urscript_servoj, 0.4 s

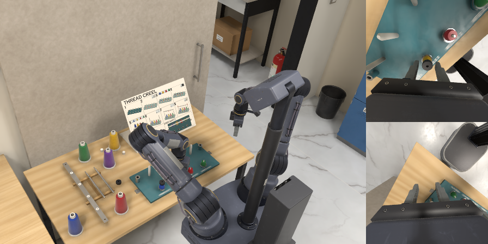R joints 27 15 14 112 -30 52 -35, 386 -332 181, 0 0 -100, -65 76 0, 44. L joints 3 55 33 109 -64 52 -161, 403 42 65, 0 0 -100, -83 -56 0, 43. Torso joints 575. Base. Camera -525 847 1436, 58 -51 -64, -62 -78 7
servoj([0.4799, 0.2693, 0.2511, 1.9578, -0.5270, 0.9061, -0.6166]) # right
rq_move(154) # right
servoj([0.0444, 0.9630, 0.5682, 1.9070, -1.1250, 0.9025, -2.8123]) # left
rq_move(156) # left
set_torso([0.575])
set_base([0.000, 0.000, 0.0000])

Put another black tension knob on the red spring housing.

servoj([0.0403, 0.9195, 0.5874, 1.9146, -1.0884, 0.9241, -2.7905]) # left
